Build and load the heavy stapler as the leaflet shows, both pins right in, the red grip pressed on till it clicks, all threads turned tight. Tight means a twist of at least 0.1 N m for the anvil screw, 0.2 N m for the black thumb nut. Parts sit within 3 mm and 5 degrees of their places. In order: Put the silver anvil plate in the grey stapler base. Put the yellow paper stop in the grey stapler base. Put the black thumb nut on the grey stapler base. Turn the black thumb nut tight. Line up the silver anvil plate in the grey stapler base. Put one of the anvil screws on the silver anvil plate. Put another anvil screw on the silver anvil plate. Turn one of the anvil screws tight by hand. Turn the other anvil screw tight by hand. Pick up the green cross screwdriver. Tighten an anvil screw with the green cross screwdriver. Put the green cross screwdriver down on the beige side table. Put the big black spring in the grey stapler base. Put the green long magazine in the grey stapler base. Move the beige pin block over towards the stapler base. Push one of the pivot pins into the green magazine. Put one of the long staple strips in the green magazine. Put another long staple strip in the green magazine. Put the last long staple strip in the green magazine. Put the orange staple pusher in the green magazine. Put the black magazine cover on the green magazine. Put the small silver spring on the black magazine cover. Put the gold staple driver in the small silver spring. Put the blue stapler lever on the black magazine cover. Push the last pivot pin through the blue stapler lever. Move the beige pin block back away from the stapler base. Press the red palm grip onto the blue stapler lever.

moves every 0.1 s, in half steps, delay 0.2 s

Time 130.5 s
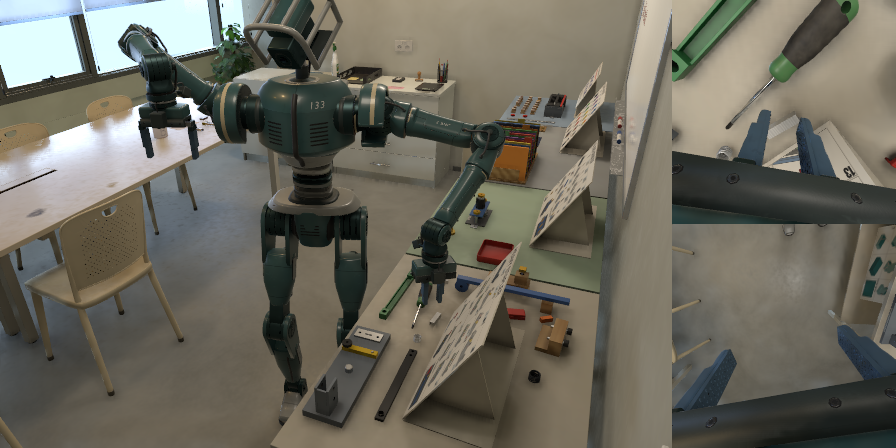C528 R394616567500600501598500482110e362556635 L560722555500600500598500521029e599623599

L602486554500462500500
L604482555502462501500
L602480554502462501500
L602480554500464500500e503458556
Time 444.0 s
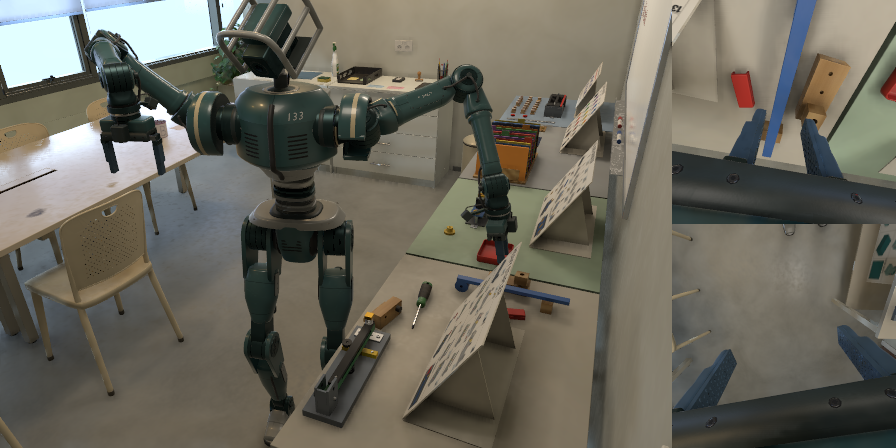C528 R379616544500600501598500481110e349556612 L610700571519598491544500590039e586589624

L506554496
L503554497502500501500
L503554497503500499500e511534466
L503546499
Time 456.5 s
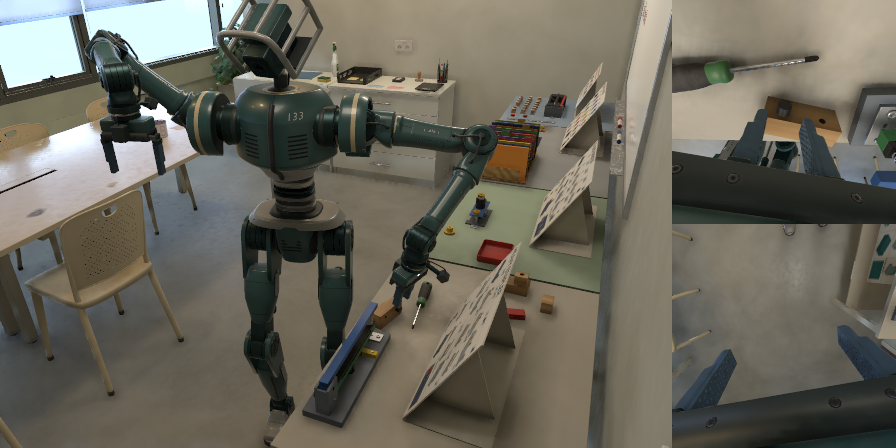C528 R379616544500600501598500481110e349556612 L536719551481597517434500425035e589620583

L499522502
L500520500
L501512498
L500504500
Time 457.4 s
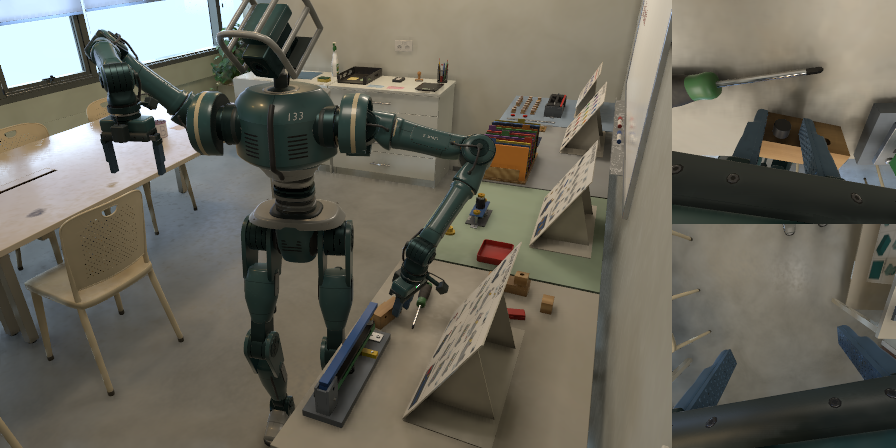C528 R379616544500600501598500481110e349556612 L535727551480596517434499425035e587625582

hold
hold
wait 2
L509500492
L518500483
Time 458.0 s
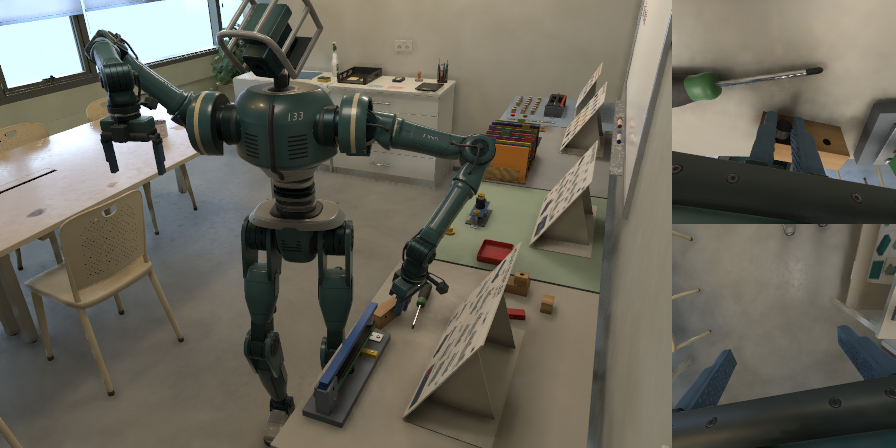C528 R379616544500600501598500481110e349556612 L535727551480596517434499425016e587625582

L524500478
L523500480
L523500480
L521500480
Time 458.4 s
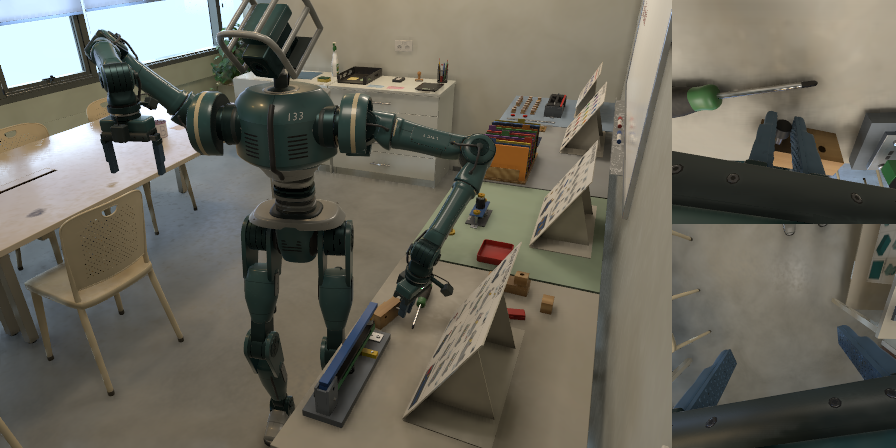C528 R379616544500600501598500481110e349556612 L539727548480596517434499425016e587625582

L521500482
L520500483
L512500489
hold
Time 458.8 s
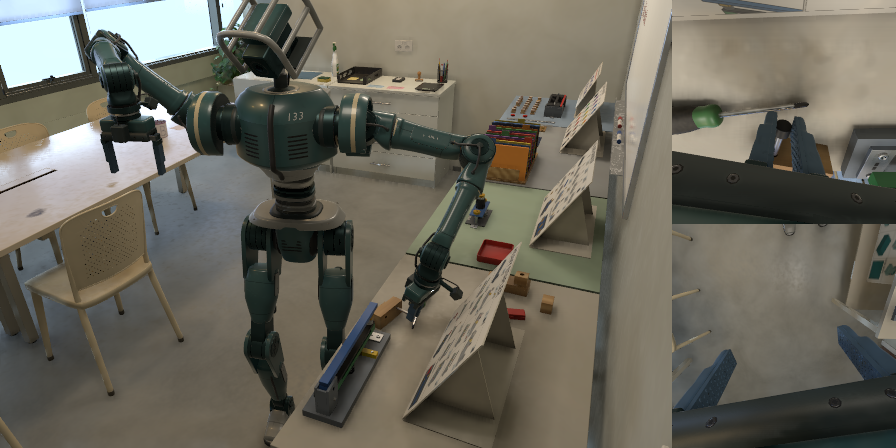C528 R379616544500600501598500481110e349556612 L543727544480596517434499425016e587625581

hold
hold
L503470503494518500500
L503440503487538500500
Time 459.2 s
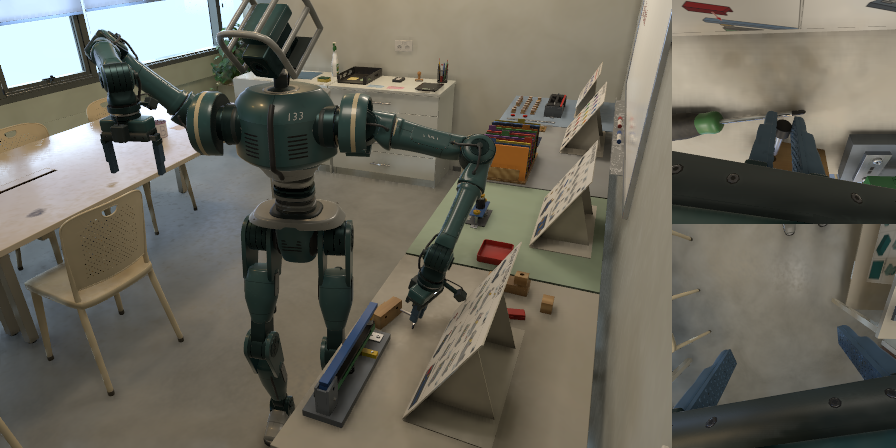C528 R379616544500600501598500481110e349556612 L545727542480596517434499425016e587625581

L493420496485556501500
L479414487484570499500
L464422476484576497500
L449436464486578498500
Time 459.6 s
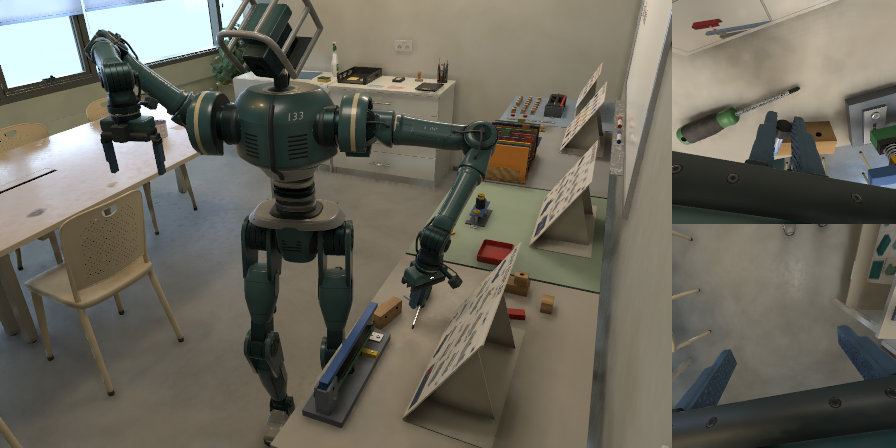C528 R379616544500600501598500481110e349556612 L544714542485598513413493451016e589617584

L433450453486578498500
L422462443487576496500e471560440
L412476435490574492500
L403484429492572493500
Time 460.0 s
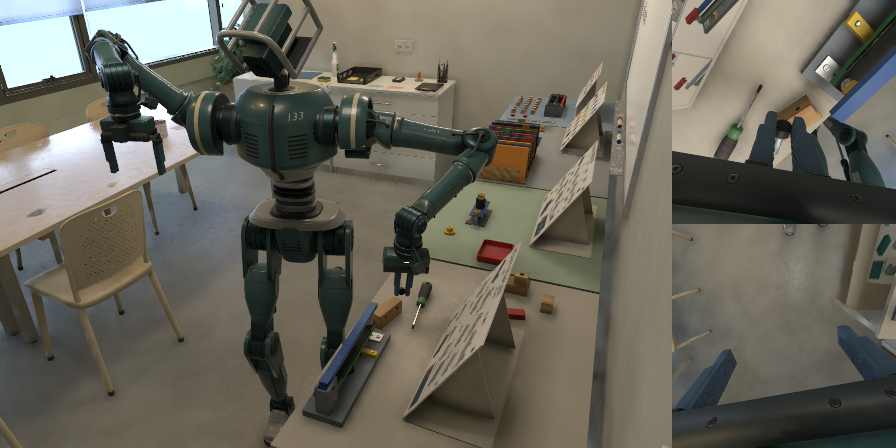C528 R379616544500600501598500481110e349556612 L532700533494600508401493509016e588620580

L398490425494570492500
L398494425494568492500
L398494427494566492500
L398494427497566491500
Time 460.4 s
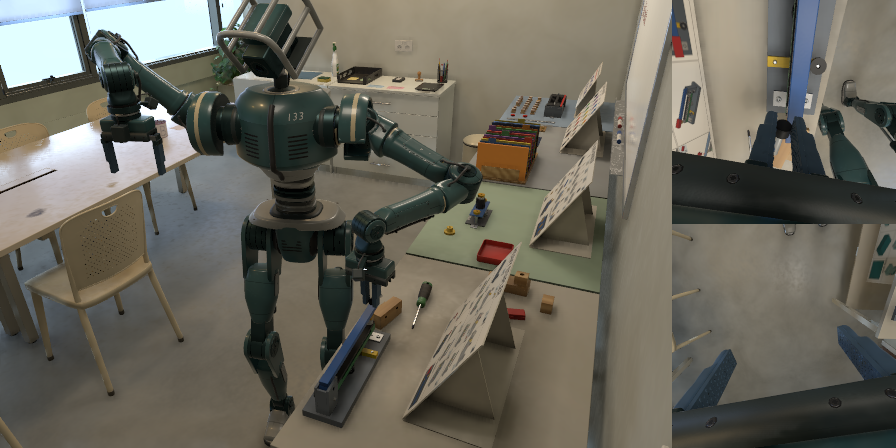C528 R379616544500600501598500481110e349557612 L513697519502600504416500555016e574636561

L398494425497570489500
L400496425500572487500
L407498430502574486500
L415502432502574486500
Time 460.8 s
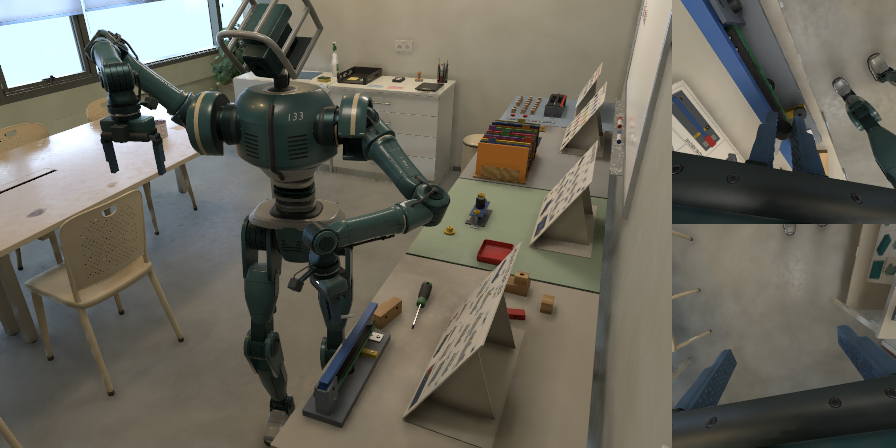C528 R379616544500600501598500481110e349557612 L491696503510599498455506589016e550641542

L423510433502566488500
L433522434504556489500
L463554440504550489500
L492582447503544490500
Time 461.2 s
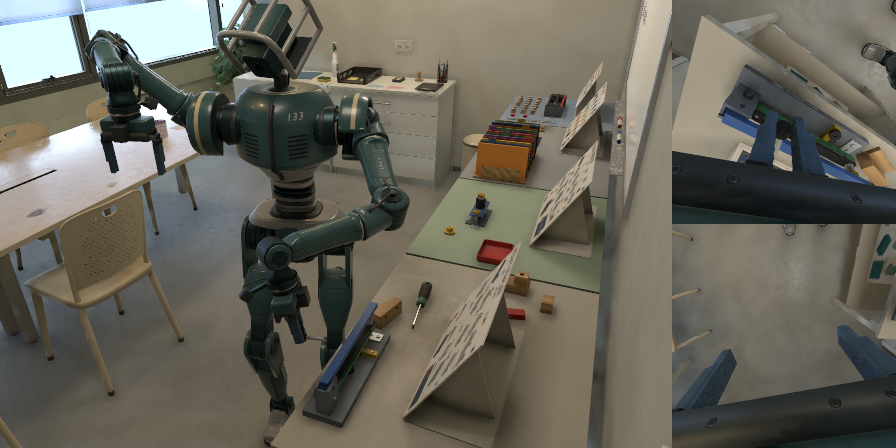C528 R379616544500600501598500481110e349556612 L472696488519598493508505599016e525638532

L507582466502528494500
L507564485501512498500
L505536497500504500500
hold
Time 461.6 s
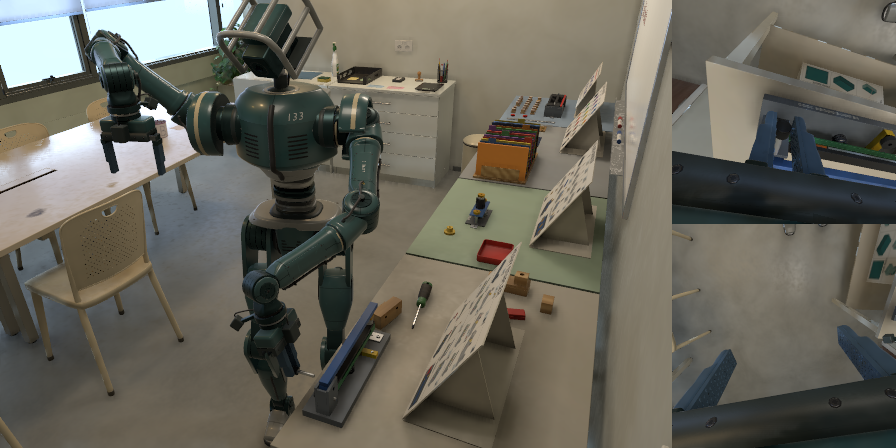C528 R379616544500600501598500481110e349557612 L467710477524597490539500592016e509640532

hold
L502502501
L500502500
hold
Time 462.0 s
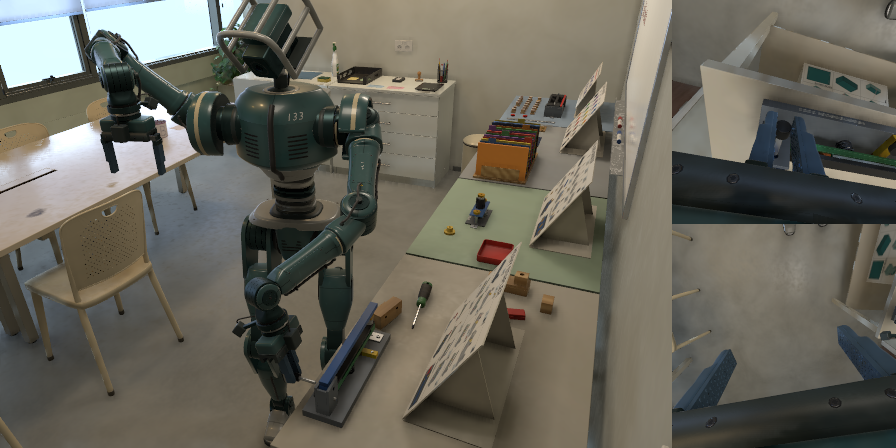C528 R379616544500600501598500481110e349557612 L468715477524597489541500591016e508641533

L502502501
L506504500501500503500
L509504499
L509504497
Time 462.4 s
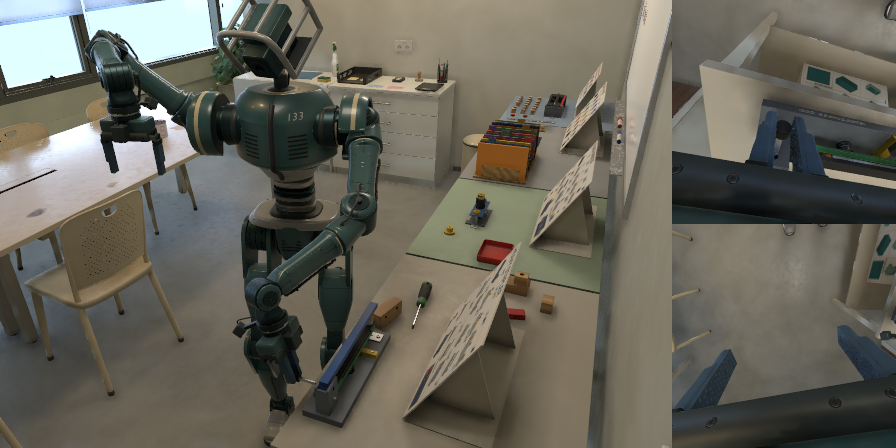C528 R379616544500600501598500481110e349557612 L468715477523597489541500591016e508641533

L509502497
L510500495
L510500495
L513500494
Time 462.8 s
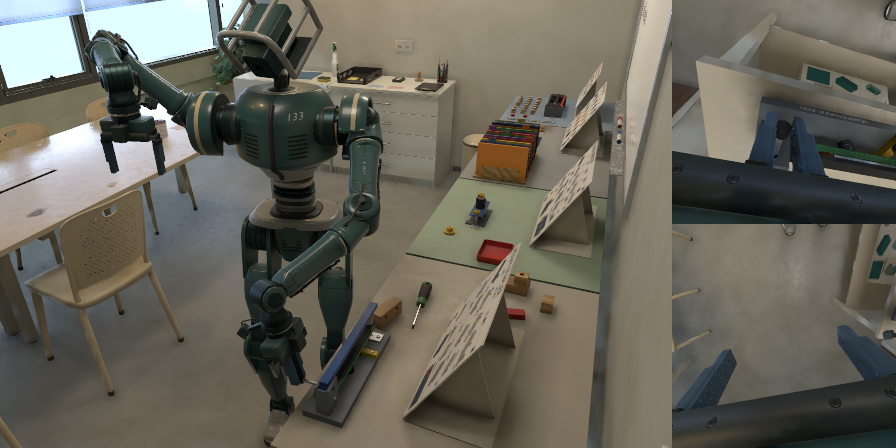C528 R379616544500600501598500481110e349557612 L470716476522597490541500591016e509642533

L500500500
hold
hold
hold
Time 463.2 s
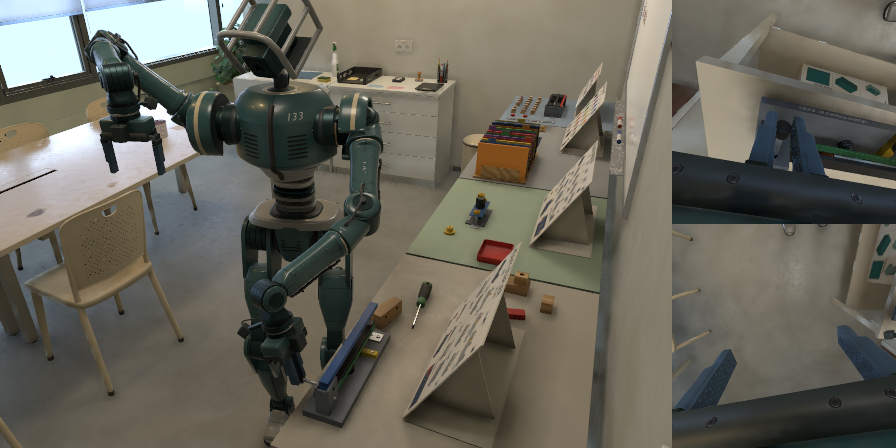C528 R379616544500600501598500481110e349557612 L470716476522597490541500591016e510642533

L501500498500500500500
hold
L500500500
L496500501
L492500504
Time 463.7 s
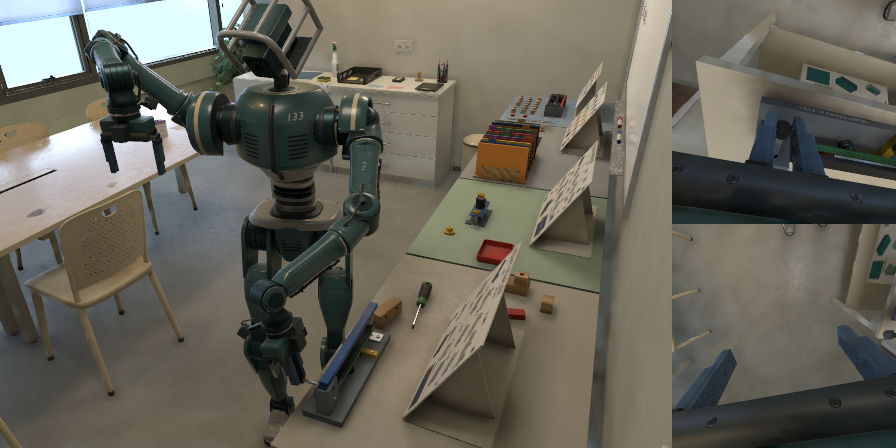C528 R379616544500600501598500481110e349557612 L470716476522597490541500591016e509642533

hold
hold
hold
L501500498
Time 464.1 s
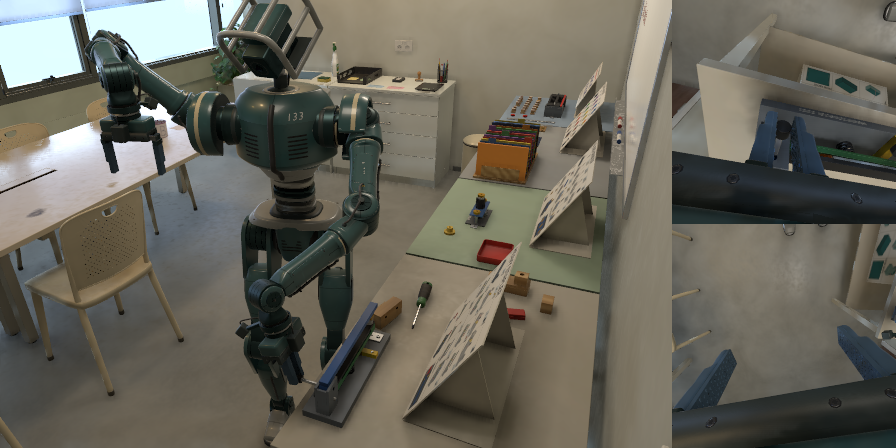C528 R379616544500600501598500481110e349557612 L469716477522597490541500591016e509642533

L503498497
L508496496
L510498495
L510500495
L510500495
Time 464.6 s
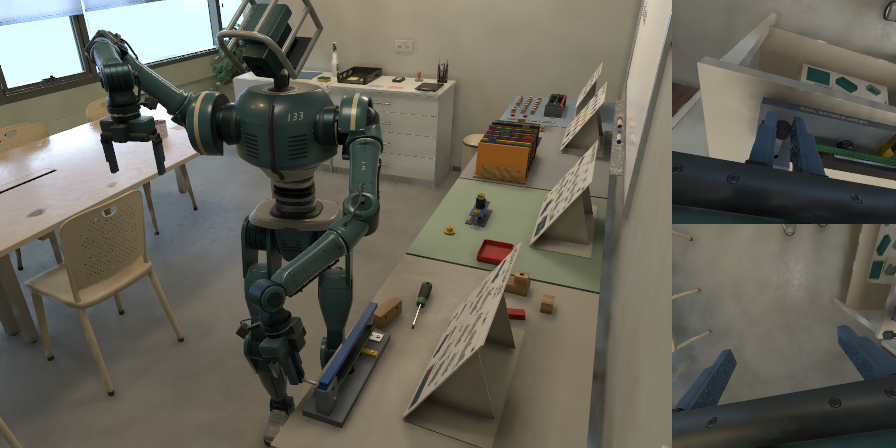C528 R379616544500600501598500481110e349557612 L470715476522597490541500591016e509641532

L512502495
L509500497
L509500497
L510500495
